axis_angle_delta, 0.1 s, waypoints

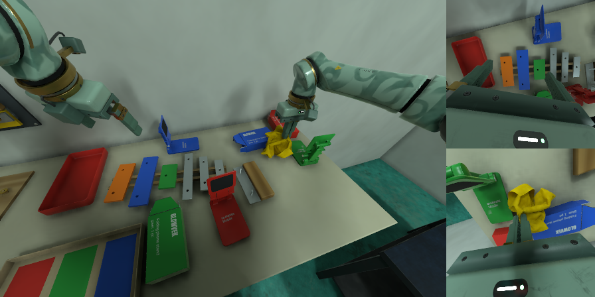R 623 -222 898, 0 -1 -100, -21 98 -1, 3. L 493 265 1028, 37 2 -93, -14 -99 -8, 110. Base. Camera 210 1 1238, 71 1 -71, 1 -100 0

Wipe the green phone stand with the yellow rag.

right position: 1.2 -5.7 -2.0; rotation: -0.07 0.20 0.98 0.8; gripper: 0.6
left position: 0.0 0.0 0.0
base: 0.0 -0.1 0.0
